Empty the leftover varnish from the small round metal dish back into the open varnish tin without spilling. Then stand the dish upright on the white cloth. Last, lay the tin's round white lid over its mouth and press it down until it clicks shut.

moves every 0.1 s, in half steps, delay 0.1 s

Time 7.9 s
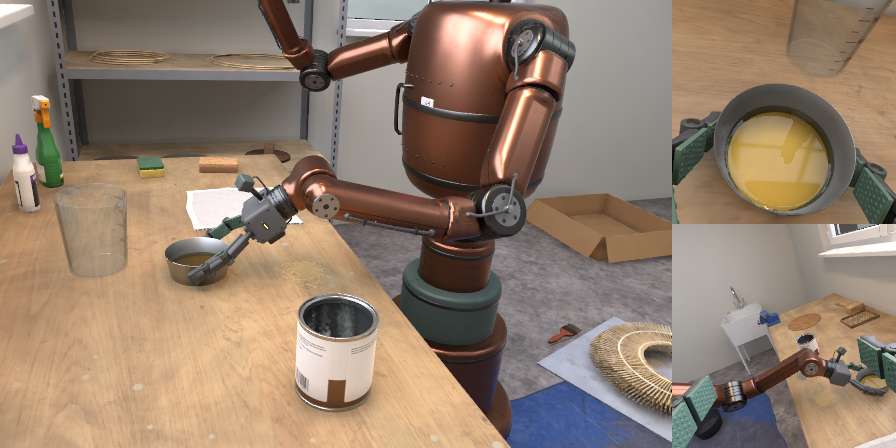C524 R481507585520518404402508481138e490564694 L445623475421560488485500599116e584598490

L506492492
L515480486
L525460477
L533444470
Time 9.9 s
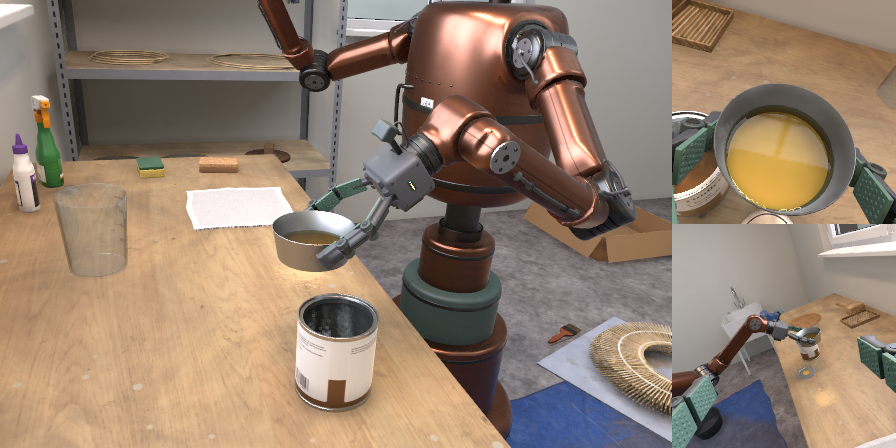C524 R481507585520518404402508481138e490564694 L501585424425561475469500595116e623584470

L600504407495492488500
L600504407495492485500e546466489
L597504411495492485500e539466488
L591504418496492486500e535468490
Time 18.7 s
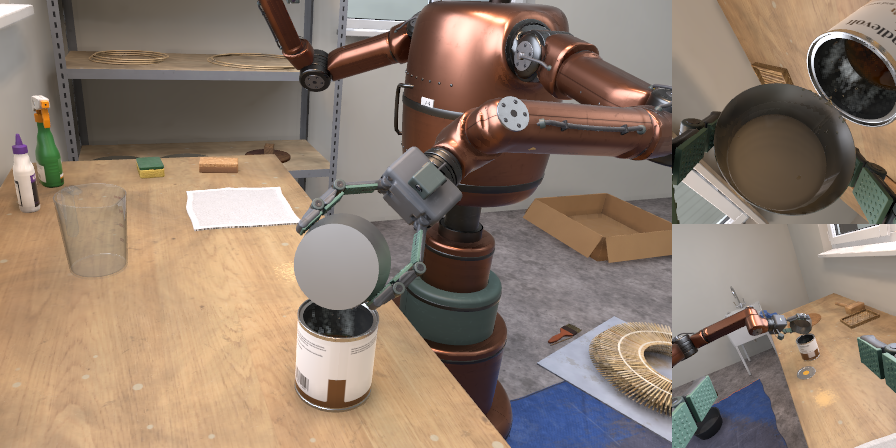C524 R481507585520519404402508481138e490564694 L508579397434545440573558463116e637545457

hold
hold
hold
hold
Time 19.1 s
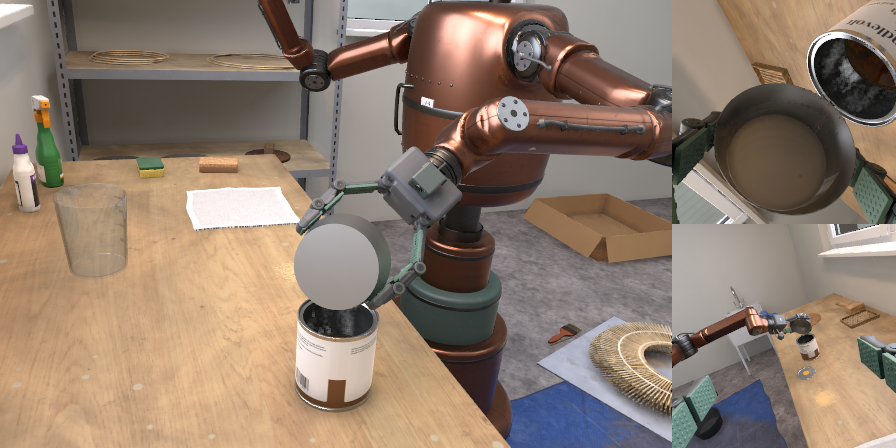C524 R481507585520519404402508481138e490564694 L508579397434545440573558463116e637545457

hold
hold
hold
hold
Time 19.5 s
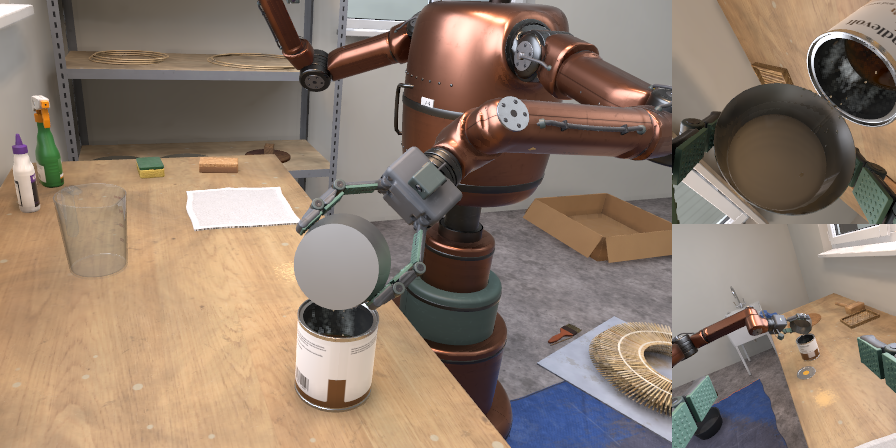C524 R481507585520519404402508481138e490564694 L508579397434545440573558463116e637545457

hold
hold
hold
hold
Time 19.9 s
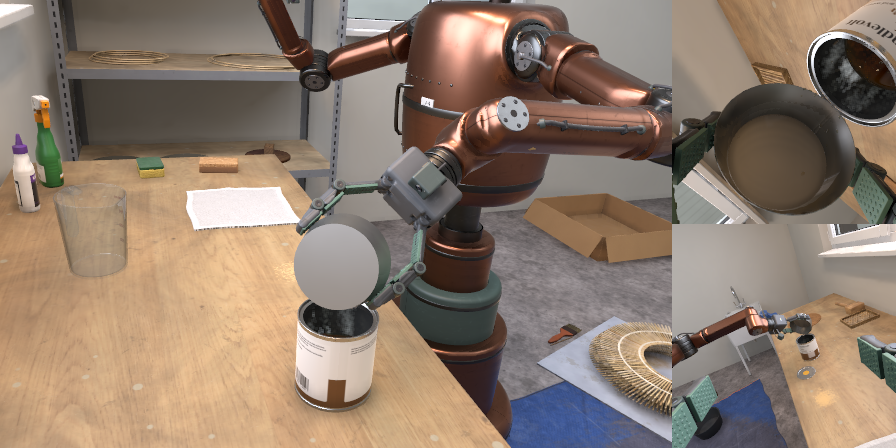C524 R481507585520519404402508481138e490564694 L508579397434545440573558463116e637545457

hold
hold
hold
hold
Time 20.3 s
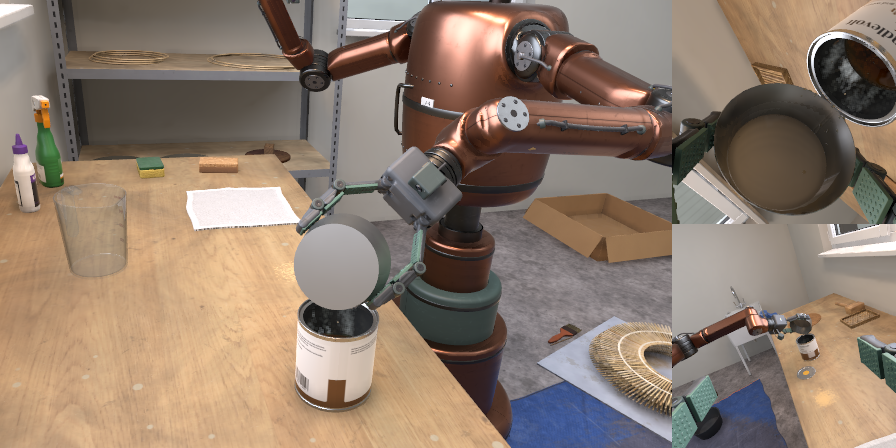C524 R481507585520519404402508481138e490564694 L508579397434545440573558463116e637545457

hold
hold
hold
hold
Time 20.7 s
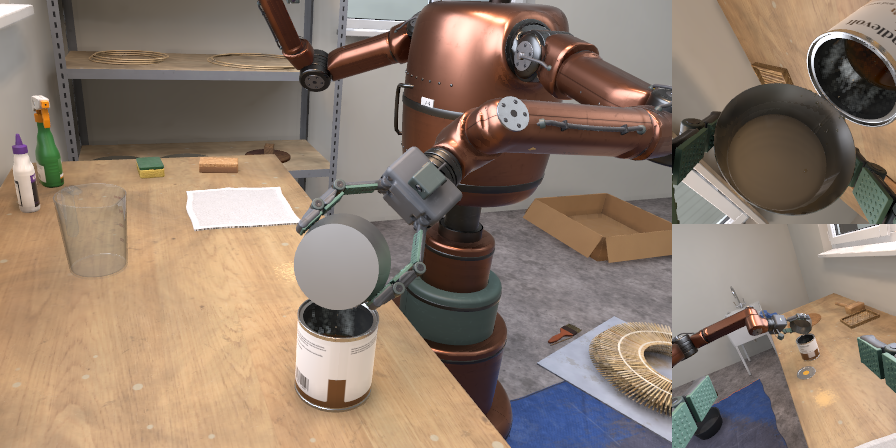C524 R481507585520519404402508481138e490564694 L508579397434545440573558463116e637545457

hold
hold
hold
hold
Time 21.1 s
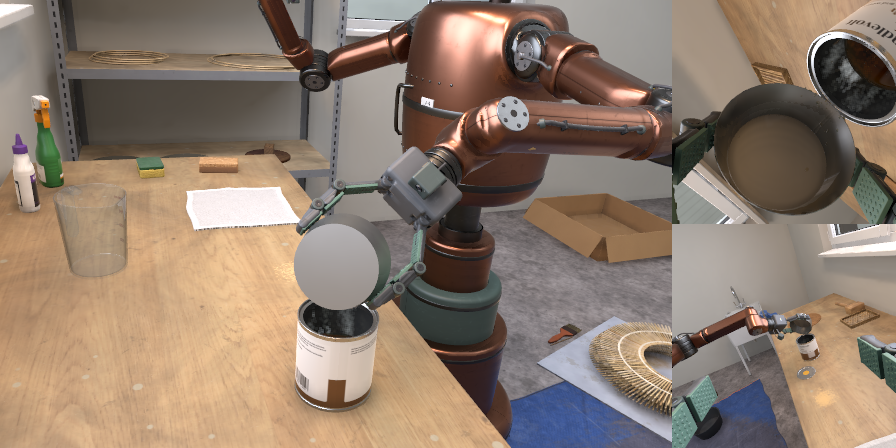C524 R481507585520519404402508481138e490564694 L508579397434545440573558463116e637545457

hold
hold
hold
hold
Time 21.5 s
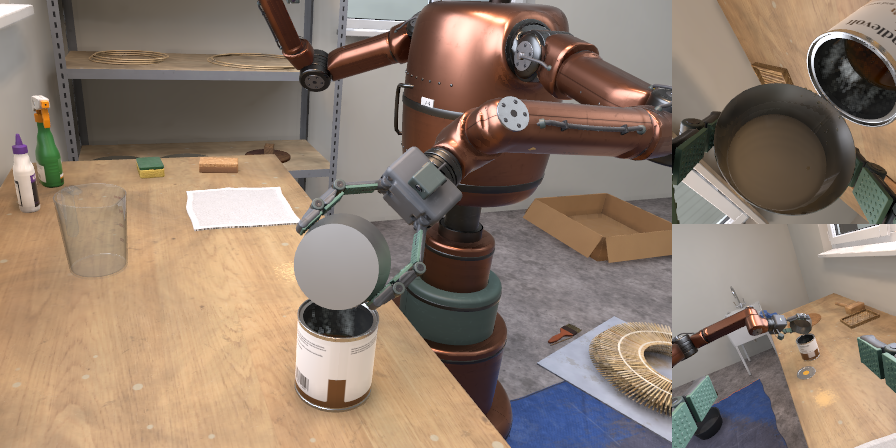C524 R481507585520519404402508481138e490564694 L508579397434545440573558463116e637545457

hold
hold
hold
hold
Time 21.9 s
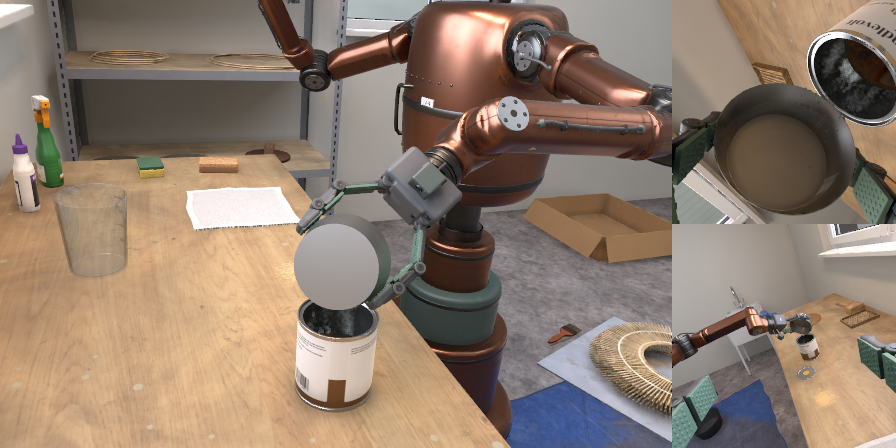C524 R481507585520519404402508481138e490564694 L508579397434545440573558463116e637545457

hold
hold
hold
hold
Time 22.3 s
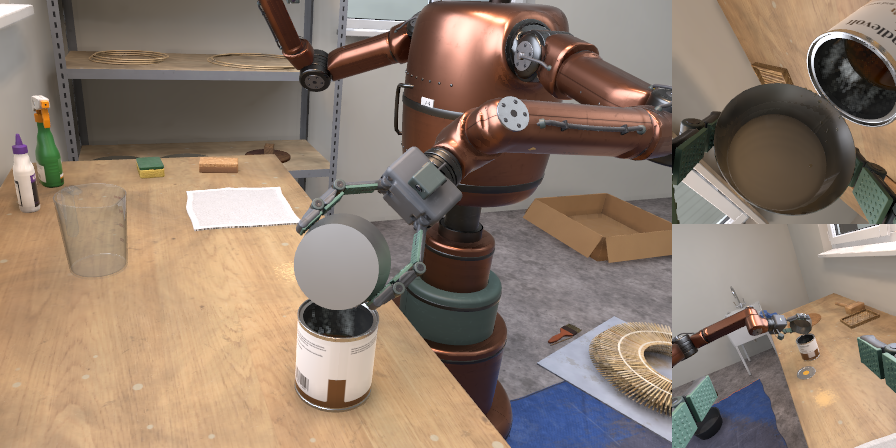C524 R481507585520519404402508481138e490564694 L508579397434545440573558463116e637545457

hold
L501502493507492498500
L500502487517482496500
L503498479534468495500
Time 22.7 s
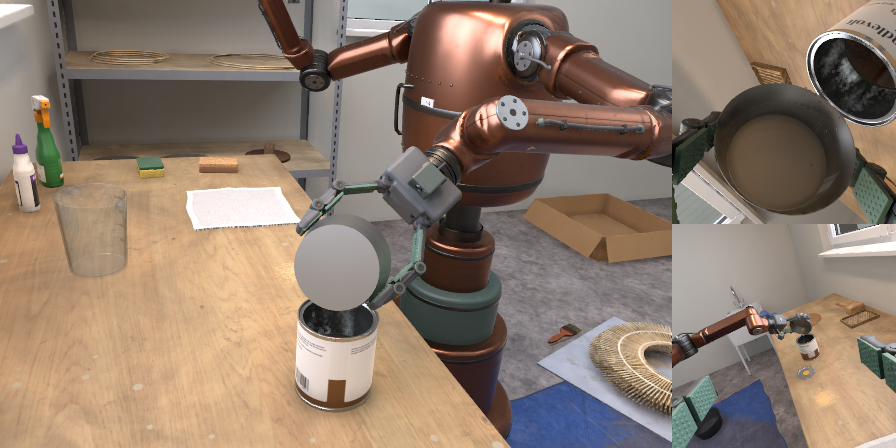C524 R481507585520519404402508481138e490564694 L508580397435546440573558465116e637545457

L505496473546458495500
L510492469555450497500
L516490469558446500500
L522490471559444505500
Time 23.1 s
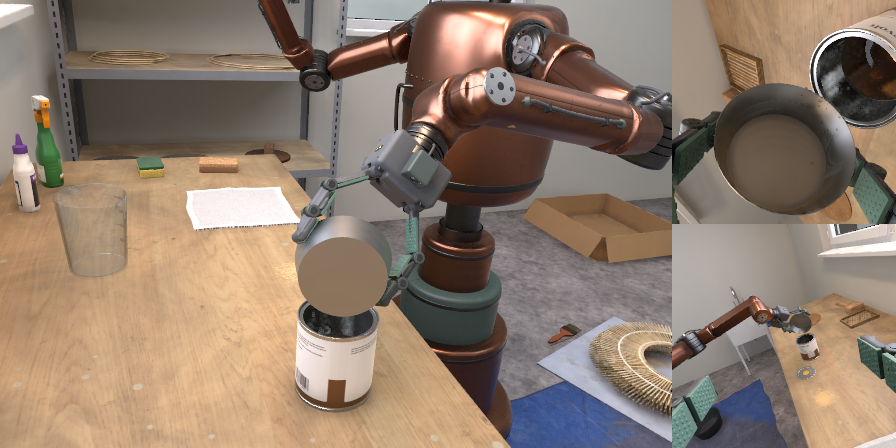C524 R481507585520519404402508482138e490564694 L509579393450562440579561497116e626546455

L526490475559444511500
L528494482554446514500
L525496490549452516500e463500500
L507500519541468517500e476508500
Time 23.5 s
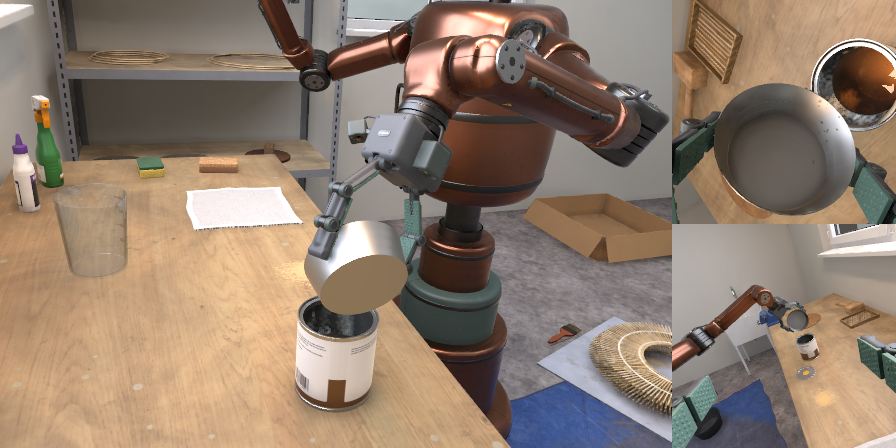C524 R481507585520519404402508482138e490564694 L514577389466581453567556549116e614545454

L487500552537484516500e486518504
L466504595540496518500
L454504624544500522500
L446510643552502526500
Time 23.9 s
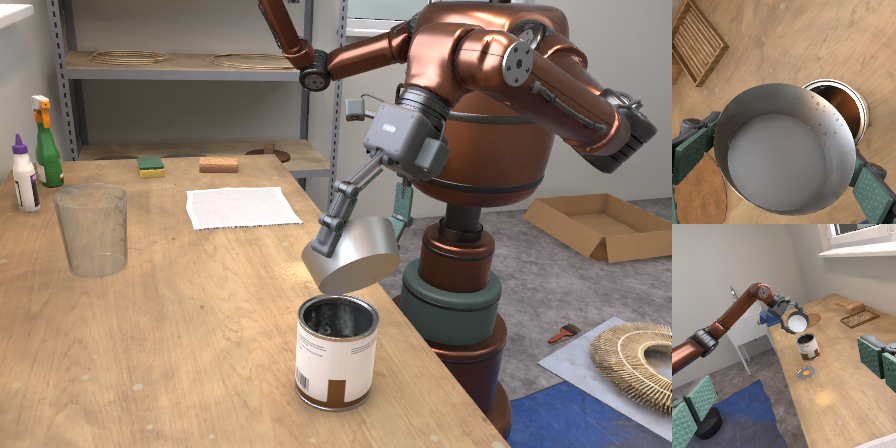C524 R481507585520519404402508481138e490564694 L512576397463587467556549567116e611547454

L443514654553502527500e489560517
L441518655552502526500e485570521
L442522658550502524500e482578527
L442528658549502523500e483584533
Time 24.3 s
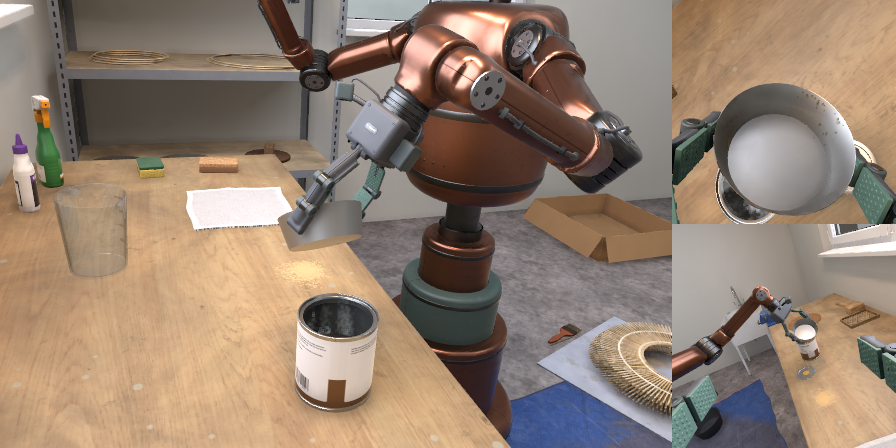C524 R481507585520519404402508481138e490564694 L501579426448585496549533581116e610557457

L442530658546502523500e480586538
L441532655544502522500e479588543
L441530655540502521500e477586549
L443532653537502518500e473584553
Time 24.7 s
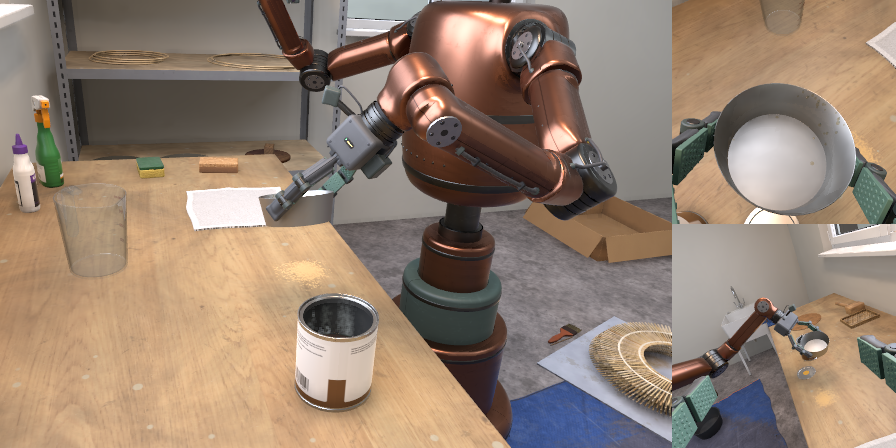C524 R481507585520519404402508481138e490564694 L490584454437575518546517587116e607571463

L444530655533502517500e470580556
L444532655528502513500e466574558
L444532655524502512500e465568560
L443530653516502509500e458556556
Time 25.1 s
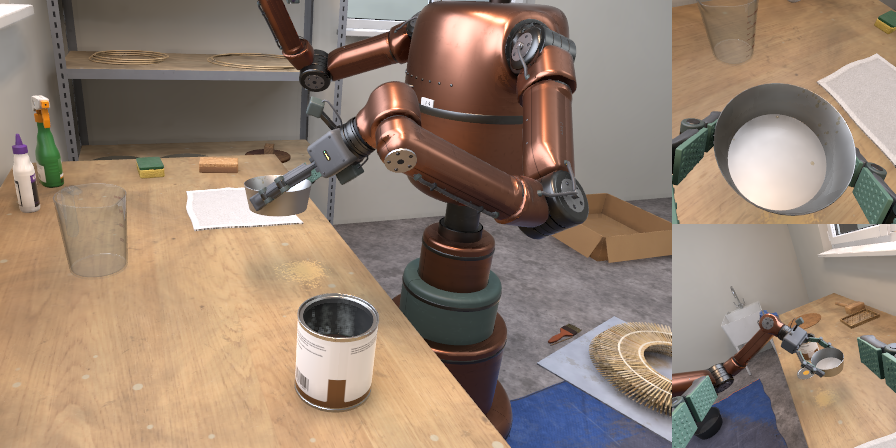C524 R481507585520519404402508481138e490564694 L480589481431564532545504589116e603586472

L444530652510502506500e452548553
L444530652e445540553
L444532652e438534555
L444532652e432530558
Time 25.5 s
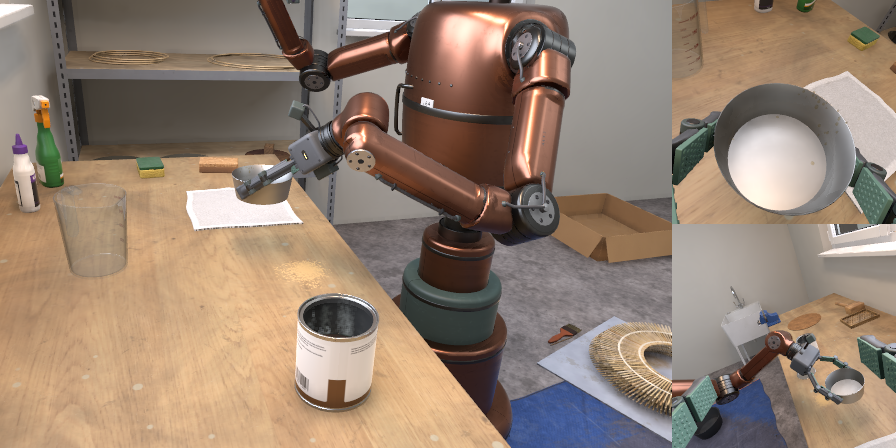C524 R481507585520519404402508481138e490564694 L470594508429560536546500589116e595595482

L444532652e428526562
L445538650e429526571
L446546646e432526576
L452564633e447530578
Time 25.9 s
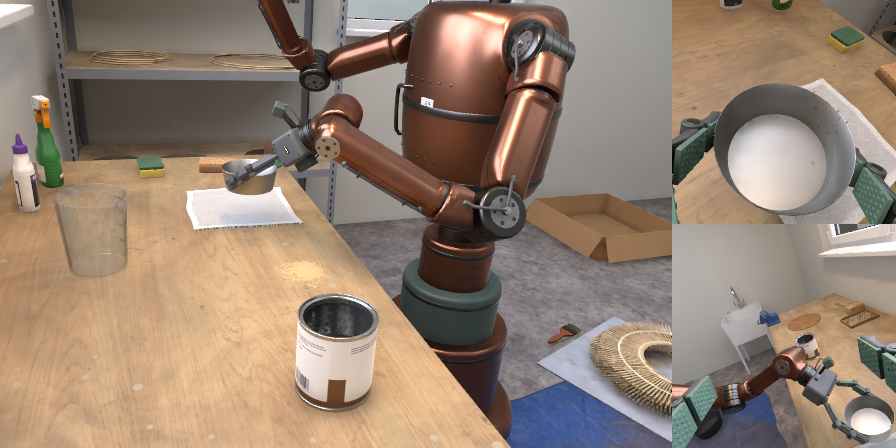C524 R481507585520519404402508481138e490564694 L459600535429560537546500589116e585600492

L461580614e462532575
L472584582e481528563
L484576549e494522547
L492558525e500514531
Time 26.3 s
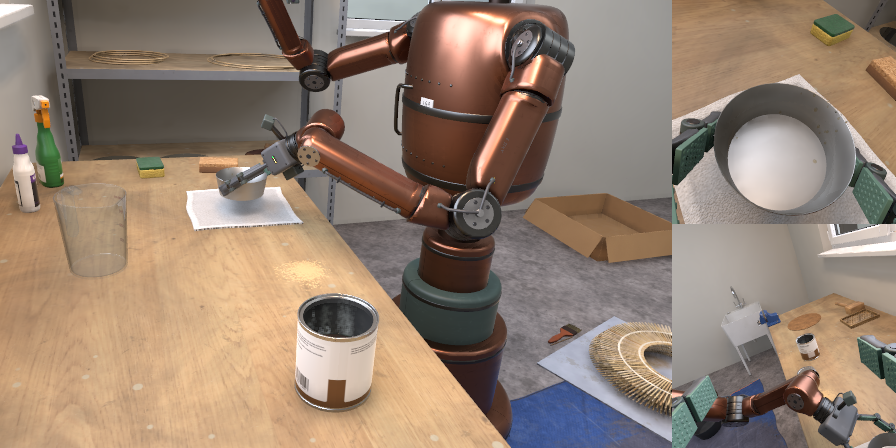C524 R481507585520518404402508481138e490564694 L452613555429560537546500589116e578605504

L497546510e500510521
L498532506e499508517
L500526503501500498522
L502516501
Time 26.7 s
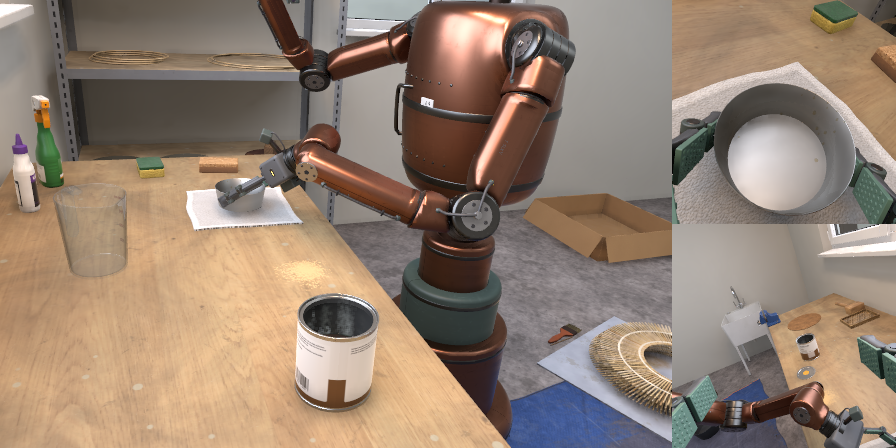C524 R481507585520519404402508481138e490564694 L451620557429560537546500589116e579608508

L501508498
L503504497500500500500
hold
hold
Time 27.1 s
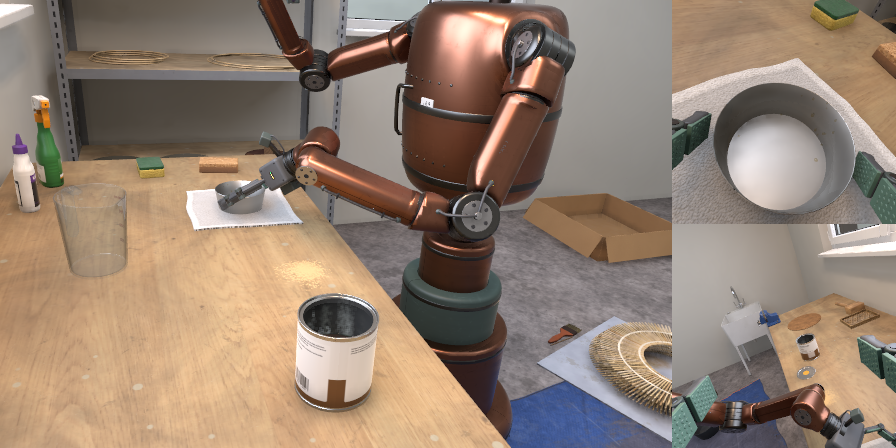C524 R481507585520519404402508481138e490564694 L451622557429560537546500589138e579608509

hold
hold
L504482495
L509458492
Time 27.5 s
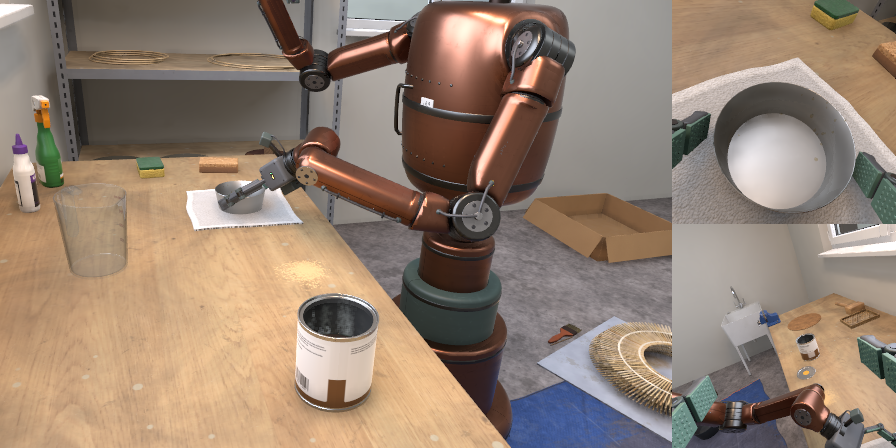C524 R481507585520518404402508481138e490564694 L452622557429560537546500589138e579608509

L518424482
L531406466500498500500
L547410435500490500500e511484462
L562434406498482499500e538492459
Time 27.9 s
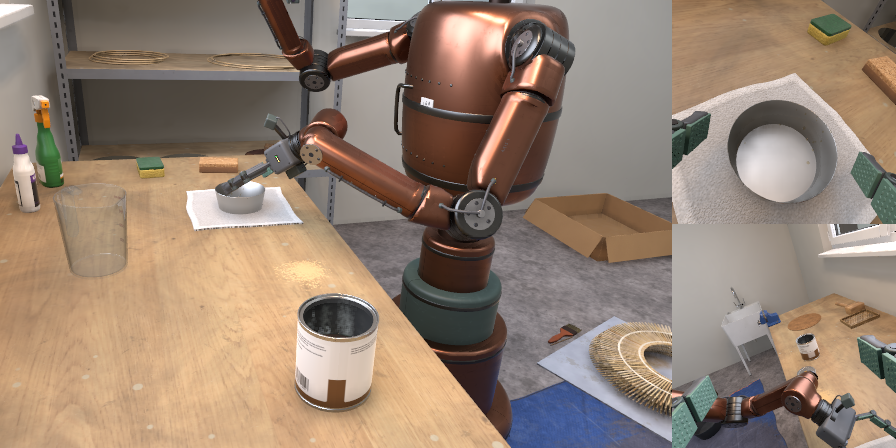C524 R481507585520518404402508481138e490564694 L455609554429560536545500589138e579606505

L574468379500474497500e568502461
L578492362501470498500e586504461
L581508353501466498500e600506467
L582514352500462497500e601506474
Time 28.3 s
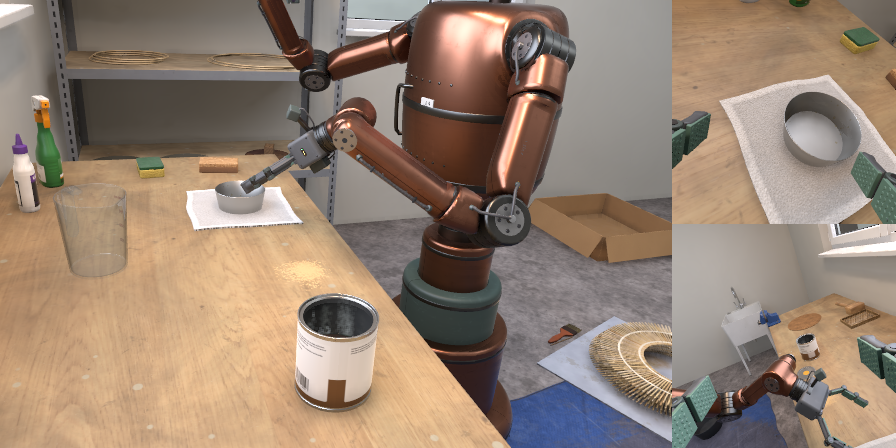C524 R481507585520518404402508481138e490564694 L468603533424561525531500595138e590605497

L582514352500460497500e598504481
L582514352500458497484e594502485
L583514350500458497500e590500490
L583514350500456497500e585498496
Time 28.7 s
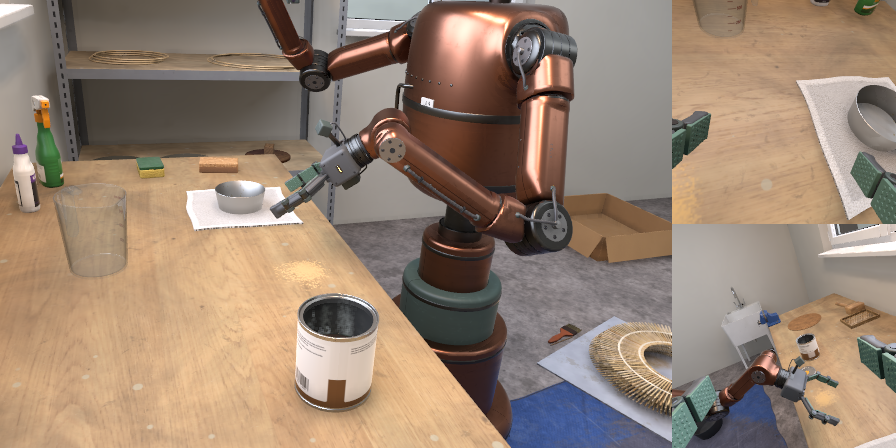C524 R481507585520518404402508481138e490564694 L482604508421562507508499600136e608606492

L583514350500456497500e579496499
L583514350500456497500e572496501
L583516350500458497500e566494503
L583516350500460497500e560494504
